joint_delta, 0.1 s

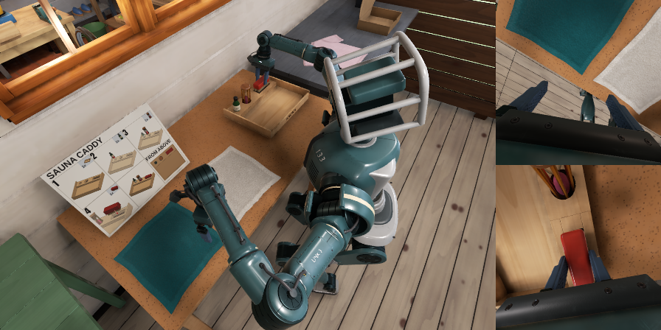R joints 98 73 -91 62 99 -96 -78, 462 -557 70, 5 16 -99, 93 -36 -1, 39. L joints 140 62 -119 110 116 -98 44, 385 302 181, 0 0 -100, 0 -100 0, 110. Torso joints 248. Base. Camera 161 598 883, 21 -58 -79, -96 -27 -5

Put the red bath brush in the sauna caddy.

R479507500510506526499491 L500501500500500500500500 B500500500
